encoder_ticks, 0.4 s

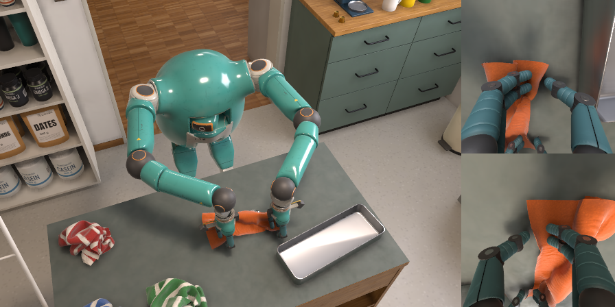R joints 114 41 -75 66 94 -91 -135, 618 -89 877, -1 1 -100, -100 -7 1, 26, tips 0 -22 145, 12 21 146, -12 22 147. L joints 118 38 -82 57 -82 89 43, 639 90 877, 0 1 -100, 100 -3 0, 19, tips 0 19 145, 12 -18 146, -12 -18 146. Torso joints 382. Base. Camera 1274 -280 2101, -62 20 -76, 32 95 -1
3350,2520,1194,2794,3118,1011,512,26,0,-22,145,12,21,146,-12,22,147,3392,2485,1117,2700,1118,3056,2533,19,0,19,145,12,-18,146,-12,-18,146,382,0,0,2048

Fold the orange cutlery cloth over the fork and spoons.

3349,2517,1193,2788,3117,1012,508,13,0,-14,145,12,14,147,-12,15,147,3391,2483,1116,2696,1116,3055,2531,6,0,11,145,12,-11,147,-12,-11,147,382,0,0,2048
